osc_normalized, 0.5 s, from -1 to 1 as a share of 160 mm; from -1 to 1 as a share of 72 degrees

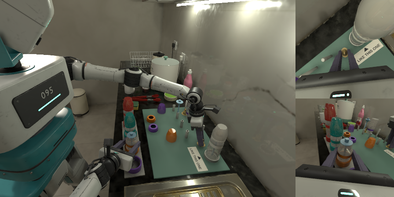R 378 120 57, 21 91 -37, 97 -23 -1, 54. L 715 204 28, 29 -8 -95, -27 -96 0, 22. Base. Camera 498 -359 589, -9 86 -51, 99 12 3

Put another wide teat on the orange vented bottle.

[0.000, 0.000, 0.000, 0.000, 0.000, 0.000, 0.31, -0.168, -0.042, 0.176, 0.000, -0.001, -0.093, 0.70, 0.000, 0.000, 0.000]
